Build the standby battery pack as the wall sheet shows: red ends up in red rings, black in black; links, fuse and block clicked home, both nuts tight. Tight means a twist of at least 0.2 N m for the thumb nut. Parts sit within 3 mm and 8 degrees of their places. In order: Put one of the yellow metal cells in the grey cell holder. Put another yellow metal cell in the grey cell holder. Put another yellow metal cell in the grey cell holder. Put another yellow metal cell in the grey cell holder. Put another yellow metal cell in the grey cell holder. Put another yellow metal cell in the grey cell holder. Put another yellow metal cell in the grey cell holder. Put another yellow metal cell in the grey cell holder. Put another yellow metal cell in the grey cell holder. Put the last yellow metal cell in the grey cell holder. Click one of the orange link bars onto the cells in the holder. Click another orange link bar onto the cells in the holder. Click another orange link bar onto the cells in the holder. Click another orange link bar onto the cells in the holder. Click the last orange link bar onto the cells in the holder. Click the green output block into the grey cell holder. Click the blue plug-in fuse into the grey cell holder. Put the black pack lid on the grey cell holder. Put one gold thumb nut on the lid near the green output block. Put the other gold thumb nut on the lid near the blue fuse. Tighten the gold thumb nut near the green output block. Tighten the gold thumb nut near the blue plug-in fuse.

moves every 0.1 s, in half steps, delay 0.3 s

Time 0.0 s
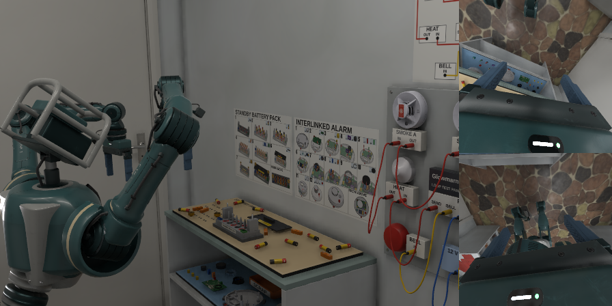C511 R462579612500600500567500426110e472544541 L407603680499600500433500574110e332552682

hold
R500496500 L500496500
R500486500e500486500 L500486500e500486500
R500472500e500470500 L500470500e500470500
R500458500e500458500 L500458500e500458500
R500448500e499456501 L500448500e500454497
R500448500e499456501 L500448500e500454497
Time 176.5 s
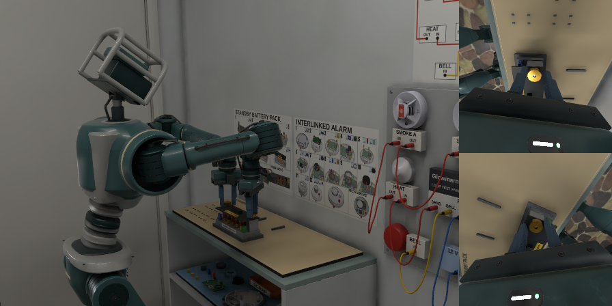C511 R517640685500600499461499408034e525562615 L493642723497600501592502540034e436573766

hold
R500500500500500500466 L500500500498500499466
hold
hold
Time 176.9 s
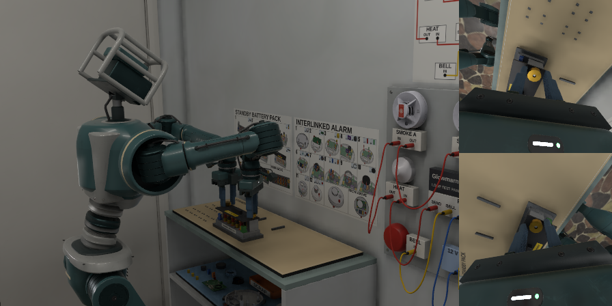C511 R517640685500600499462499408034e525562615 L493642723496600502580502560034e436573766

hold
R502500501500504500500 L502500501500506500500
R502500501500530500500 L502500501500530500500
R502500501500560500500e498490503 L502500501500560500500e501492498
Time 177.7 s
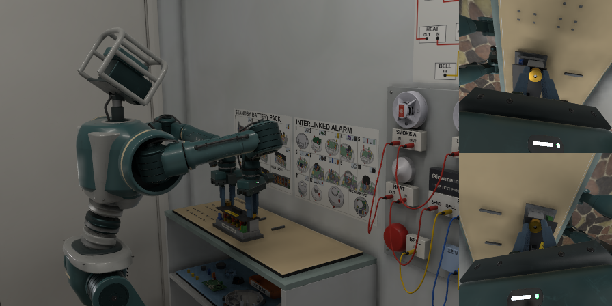C511 R517640685500600498437499422023e525561615 L493642723497600501594503535025e435573766

R500502500501614498500 L500500500499624502500
R500502500500612500500 L499500502499624502500
R500500500500612500500 L499500502499624502500
R498502499500614500500e495484508 L501500503499624502500e503494499
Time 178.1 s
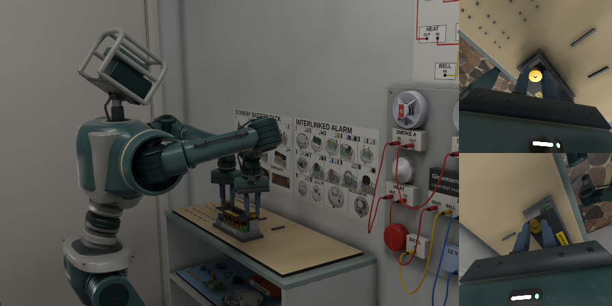C511 R517640685500600498401500490023e524559616 L493642723497600501587503451025e435573766

R498502499501614498500 L501500503499624502500
R498502499501614498500 L501500503499624502500
R497502501500614500500 L501500503499624502500
R497502501500614500500 L501500503499624502500
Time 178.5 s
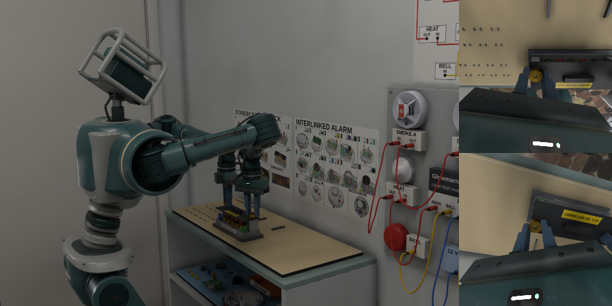C511 R517640685500600498424501565023e524557617 L493642723497600501517502401025e435573766

R497502501500614500500e493482507 L501500503499624502500
R497502501500614500500 L501500503497626501500
R496502502500614500500 L500500504497624501500e500498500
R498502503500612500500 L500500504499624502500
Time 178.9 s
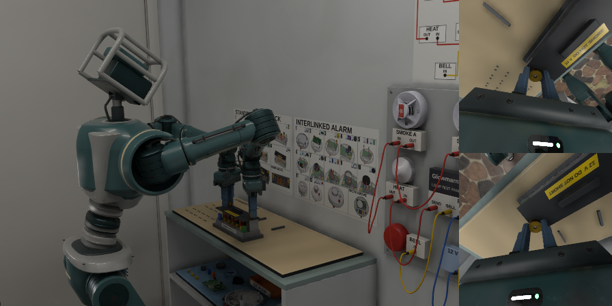C511 R517640685500600499496501600023e523554618 L493642723497600502434499425025e436573766

R498502503500612500500 L501500506499624502500
R498502503501606498500 L502500504499624502500
R498502503501570498500 L502500504499624502500
L502500504499616502500e500494500
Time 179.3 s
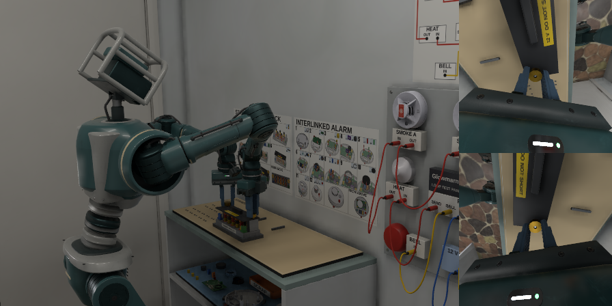C511 R517640684500600498569501572023e521550620 L493642723498600502400497504025e435573766

L502500504501576503500
L502500504502530501500
hold
hold
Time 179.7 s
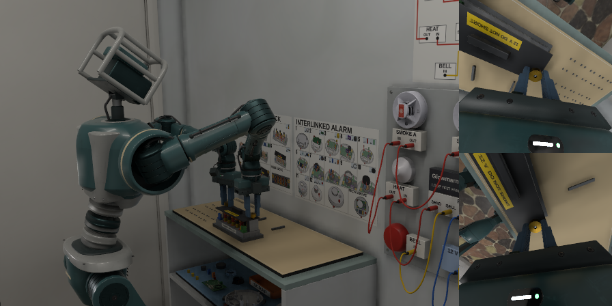C511 R517640684500600498592501538023e520547621 L493642723497600501436497577025e435574766

R500502504502498501511 L502500504502498501510
L502500504502498501509
L502500501500500500500
L500500500
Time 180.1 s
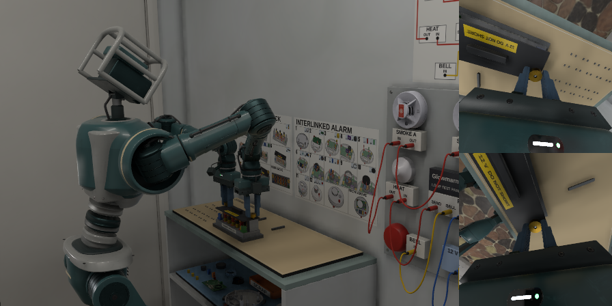C511 R517640684500600498592501538023e520547621 L493642723497600501441497580025e435573766

R500498500501484498500 L500500500500484500500
R500498500500456500500 L500500500502456501500
R500498500500424500500 L500500500503426499500
R500500500500398500500 L500500500501404498500
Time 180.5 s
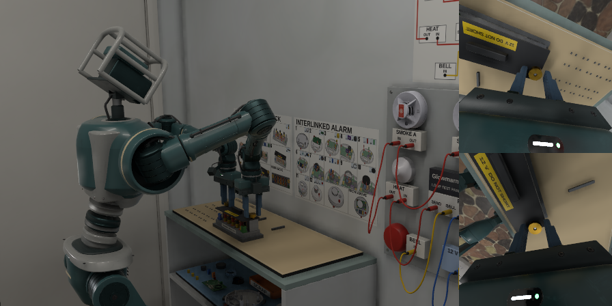C511 R517640685500600499592501539034e520548621 L493642723497600501440497580034e436573766

R500500500500384500500 L500500500501390498500
R500500500499378502500e504516493 L500500500501386498500
R500500500500376500500e501508498 L500502500503384499500e501494498
R500498500500376500500 L500500500503386499500
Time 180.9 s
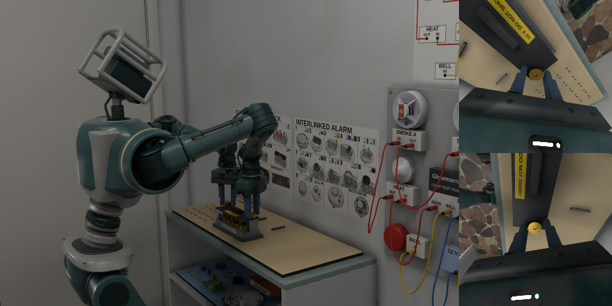C511 R517640685500600499555501584034e521550620 L493642723497600501407497536034e436573766

R500498500502374501500 L501498498501386498500
R500502500499376502500 L498500499501384498500
R500500500500376500500 L499502502501384498500
R499500502500376500500 L500500500503386499500
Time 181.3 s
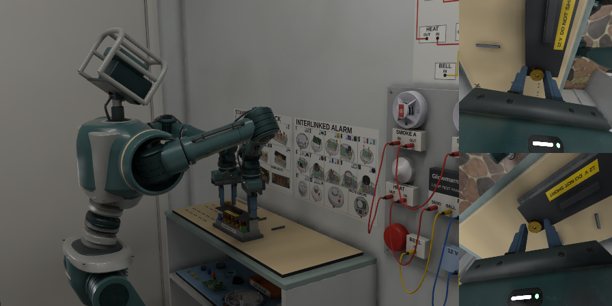C511 R517639685500600499470501595034e522553619 L494642723497600502410498456034e436573766

R500500500500376500500 L500500500502386501500e501496498
R500500500499376502500 L501500498501386498500
R500500500501376503500 L500500500501384498500
R500502500501376503500 L500500500503384499500
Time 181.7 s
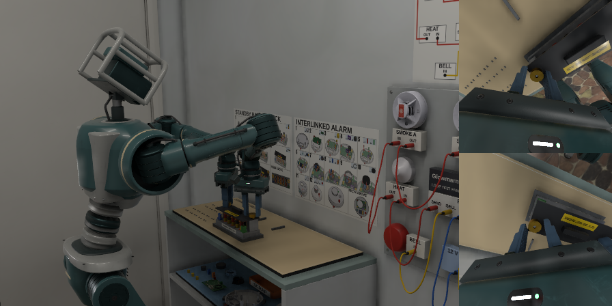C511 R517639685500600499411501546034e524557617 L493642723497600502462501407034e435574766

R502500501500376500500e502510497 L500500500502410501500
R500500500500376500500 L500500500500454500500
R500498500500376500500
R500500500500376500500e501506498
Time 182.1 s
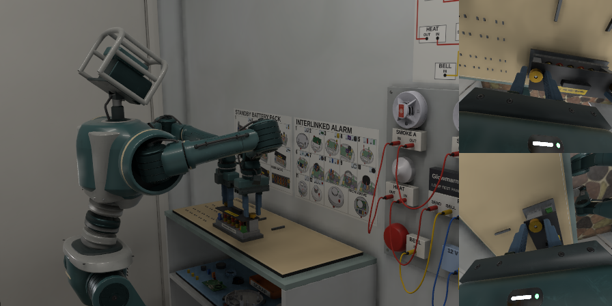C511 R517640685500600499408499461034e525560616 L493642723497600502542503409034e436573766

R500500500502376501500
R500500500499374502500
R500500500499402502500
R500502500500450500500
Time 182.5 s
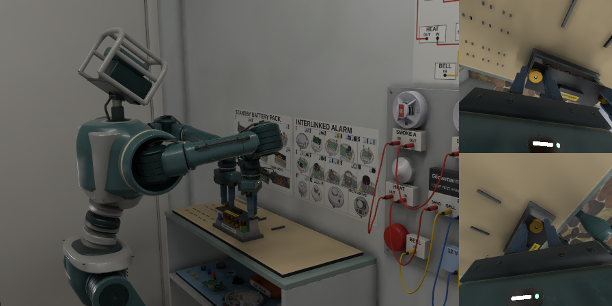C511 R517640685500600499484499401034e525562615 L493642723497600501560503420034e435574766

R500500500
hold
R500500500500500500500
R500500500
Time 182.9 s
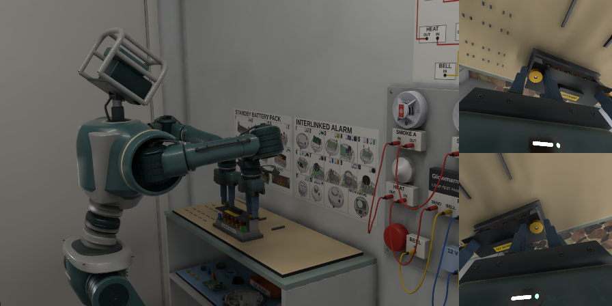C511 R517640685500600499538499408034e525564615 L493642723497600501560503420034e436574766

hold
R500500500500500500466 L500500500500500500466
hold
hold
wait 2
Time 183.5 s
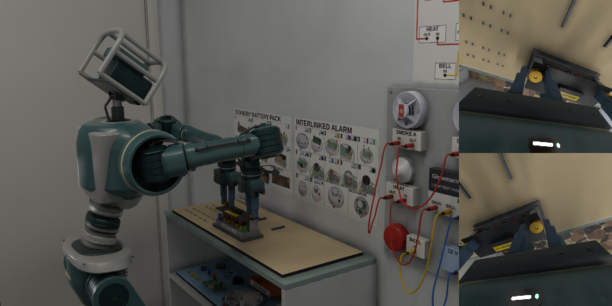C511 R517640685500600499539499408032e525564614 L493642723497600501560503420032e436574766

hold
R499500502500516500500
R499500502500544500500e499494502
R499500502500576500500
R499500502500600500500
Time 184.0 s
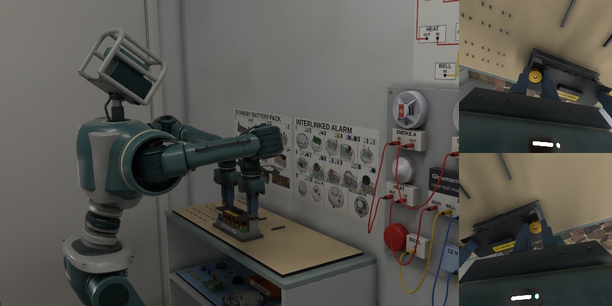C511 R517640685500600499539499408023e525564614 L494642723497600501560503420025e436574766

R498500503500614500500e498488503 L499500502500516500500
R498500503500620500500 L499500502500544500500
R498500503500622500500 L499500502500570500500
R498500503501622498500e496486507 L499500502499590502500e502494501
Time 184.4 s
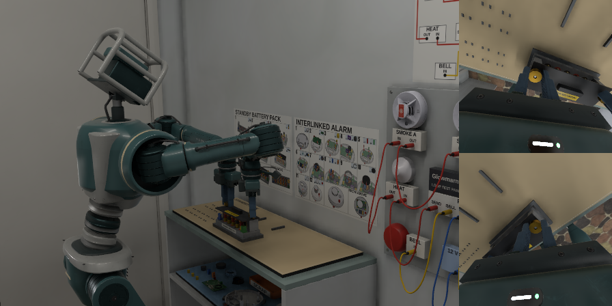C511 R517640685500600499492499400023e525563615 L494642723497600501560503420025e436574766

R500500504498622499500 L499500502499602502500
R500500504498622499500 L499500502499606502500
R500500504501622498500 L498500503497606501500
R500500504501620498500e496484507 L498500503497606501500
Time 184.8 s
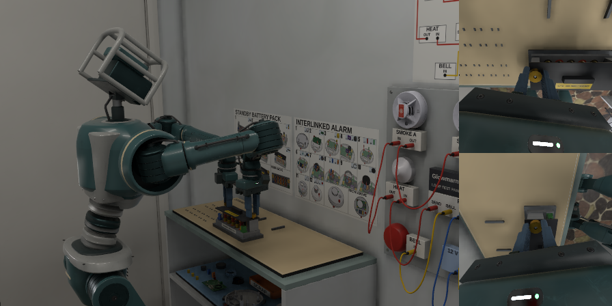C511 R517640684500600499426499433023e525561615 L494642723497600502528503404025e436573766

R500500504501620498500 L498500503499606502500
R500500504501622498500 L498500506499606502500
R501500503499622497500 L498500506499606502500
R501500503499622497500 L498500506499606502500e500496500
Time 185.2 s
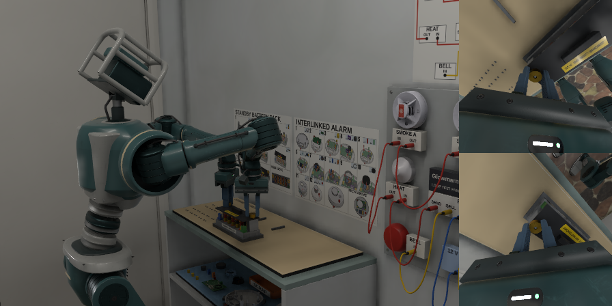C511 R517640684499600498403500523023e524558616 L494642722497600501447500415025e436574766

R501500503499622497500 L500500507499606502500
R501502503499620497500e492478509 L500500507501606503500
R501502503499610497500 L500500507501598503500
R501500503500592500500 L501500506500588500500
